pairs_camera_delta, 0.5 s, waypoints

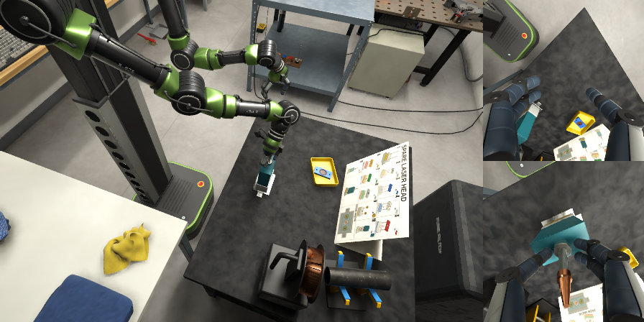R 115 -3 1047, -1 53 85, 61 -67 42, 33, tips 0 -26 145, 12 24 147, -12 24 146. L 154 -311 1181, -4 56 83, 92 -30 25, 70, tips 0 44 145, 12 -43 147, -12 -43 147. Base. Camera 1054, 4 -56 -83

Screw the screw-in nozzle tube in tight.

R: position x=-1 y=+1 z=-1 rotation rx=+1.8 ry=-42.5 rz=-63.0 grip=+1 thumb thumb_x=+0 thumb_y=+0 thumb_z=+0 index index_x=+0 index_y=+0 index_z=+0 middle middle_x=+0 middle_y=-1 middle_z=+0 | L: position x=-1 y=+0 z=+0 rotation rx=+0.0 ry=+0.1 rz=+0.0 grip=+1 thumb thumb_x=+0 thumb_y=+0 thumb_z=+0 index index_x=+0 index_y=+0 index_z=+0 middle middle_x=+0 middle_y=+0 middle_z=+0 | base forward=+0 left=+0 turn_left=+0.0
